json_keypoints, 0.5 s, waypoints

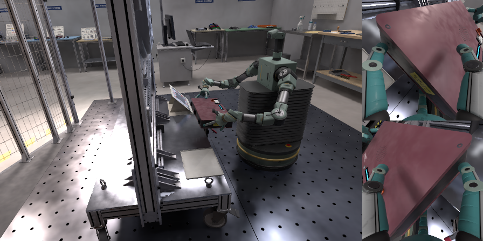R 571 -212 548, 32 77 -55, 26 -63 -73, 142, tips 0 -82 147, 75 41 145, -67 42 147. L 571 210 548, 32 -77 -55, -26 -63 73, 142, tips 0 82 146, 73 -41 146, -69 -41 147. Base. Camera 954 1654 1306, -8 -89 -44, -99 11 -4
{"right": {"points": [531.8, -304.0, 613.6, 549.4, -160.4, 606.7, 592.3, -262.8, 488.6], "thumb": [0.0, -82.5, 146.6], "index": [74.6, 40.6, 145.3], "middle": [-66.9, 42.3, 147.0]}, "left": {"points": [532.7, 302.5, 614.0, 550.4, 158.9, 607.1, 591.9, 261.3, 488.5], "thumb": [0.0, 81.7, 146.3], "index": [72.9, -40.8, 146.0], "middle": [-69.2, -40.9, 147.1]}, "base": [0.0, 0.0, 0.000]}

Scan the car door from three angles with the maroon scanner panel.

{"right": {"points": [534.5, -291.8, 622.2, 548.2, -150.2, 615.9, 591.7, -242.4, 501.5], "thumb": [0.0, -82.0, 146.3], "index": [61.7, 14.3, 151.2], "middle": [-53.9, 20.0, 152.0]}, "left": {"points": [535.4, 289.4, 623.1, 548.0, 148.0, 615.8, 591.9, 240.2, 502.2], "thumb": [0.0, 81.6, 146.7], "index": [65.7, -9.7, 149.6], "middle": [-64.5, -23.9, 150.4]}, "base": [122.6, 0.1, 0.002]}
